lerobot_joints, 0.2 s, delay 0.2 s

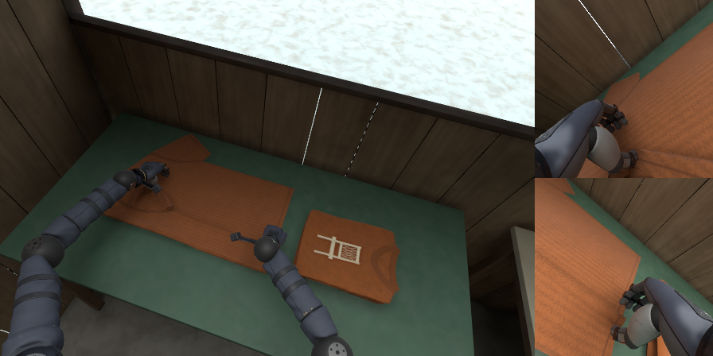R joints 83 14 -92 73 -127 63 -121, 667 -1 50, 0 0 -100, 99 16 0, 38, tips 16 21 125, 21 73 125, 4 73 125, -13 74 122, -28 76 109. L joints 69 54 -74 55 71 -34 13, 717 500 28, 20 2 -98, -97 -12 -20, 47, tips 15 -16 124, 21 -78 125, 4 -78 125, -13 -78 121, -28 -80 109. Torso joints 617. Base. Camera 208 -152 1078, 56 22 -80, 46 -89 7
{"right_j1.pos": 82.9, "right_j2.pos": 14.4, "right_j3.pos": -91.8, "right_j4.pos": 73.3, "right_j5.pos": -126.7, "right_j6.pos": 62.6, "right_j7.pos": -120.9, "right_grip.pos": 39, "right_thumb_x.pos": 15.6, "right_thumb_y.pos": 20.6, "right_thumb_z.pos": 124.6, "right_index_x.pos": 20.7, "right_index_y.pos": 73.3, "right_index_z.pos": 125.1, "right_middle_x.pos": 4.2, "right_middle_y.pos": 73.2, "right_middle_z.pos": 125.1, "right_ring_x.pos": -12.6, "right_ring_y.pos": 73.8, "right_ring_z.pos": 121.6, "right_little_x.pos": -27.6, "right_little_y.pos": 75.6, "right_little_z.pos": 109.1, "left_j1.pos": 68.8, "left_j2.pos": 53.6, "left_j3.pos": -74.0, "left_j4.pos": 54.8, "left_j5.pos": 71.3, "left_j6.pos": -34.0, "left_j7.pos": 12.7, "left_grip.pos": 49, "left_thumb_x.pos": 15.1, "left_thumb_y.pos": -15.7, "left_thumb_z.pos": 124.2, "left_index_x.pos": 21.1, "left_index_y.pos": -77.7, "left_index_z.pos": 125.2, "left_middle_x.pos": 3.6, "left_middle_y.pos": -77.6, "left_middle_z.pos": 125.1, "left_ring_x.pos": -12.6, "left_ring_y.pos": -78.2, "left_ring_z.pos": 121.4, "left_little_x.pos": -27.9, "left_little_y.pos": -79.7, "left_little_z.pos": 109.3, "t1.pos": 616.7, "forward.pos": 0.0, "left.pos": 0.0, "turn_left.pos": 0.0}

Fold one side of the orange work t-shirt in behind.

{"right_j1.pos": 84.1, "right_j2.pos": 14.4, "right_j3.pos": -91.2, "right_j4.pos": 73.3, "right_j5.pos": -125.4, "right_j6.pos": 63.6, "right_j7.pos": -121.7, "right_grip.pos": 39, "right_thumb_x.pos": 15.4, "right_thumb_y.pos": 20.7, "right_thumb_z.pos": 124.6, "right_index_x.pos": 20.6, "right_index_y.pos": 73.7, "right_index_z.pos": 125.2, "right_middle_x.pos": 4.3, "right_middle_y.pos": 73.2, "right_middle_z.pos": 125.1, "right_ring_x.pos": -12.6, "right_ring_y.pos": 73.0, "right_ring_z.pos": 121.7, "right_little_x.pos": -27.5, "right_little_y.pos": 75.7, "right_little_z.pos": 109.1, "left_j1.pos": 68.5, "left_j2.pos": 50.5, "left_j3.pos": -73.7, "left_j4.pos": 50.1, "left_j5.pos": 64.7, "left_j6.pos": -29.1, "left_j7.pos": 18.8, "left_grip.pos": 49, "left_thumb_x.pos": 15.0, "left_thumb_y.pos": -15.2, "left_thumb_z.pos": 124.2, "left_index_x.pos": 21.1, "left_index_y.pos": -77.6, "left_index_z.pos": 125.2, "left_middle_x.pos": 3.6, "left_middle_y.pos": -77.6, "left_middle_z.pos": 125.1, "left_ring_x.pos": -12.6, "left_ring_y.pos": -78.2, "left_ring_z.pos": 121.2, "left_little_x.pos": -27.8, "left_little_y.pos": -79.9, "left_little_z.pos": 109.3, "t1.pos": 616.6, "forward.pos": 0.0, "left.pos": 0.0, "turn_left.pos": 0.0}
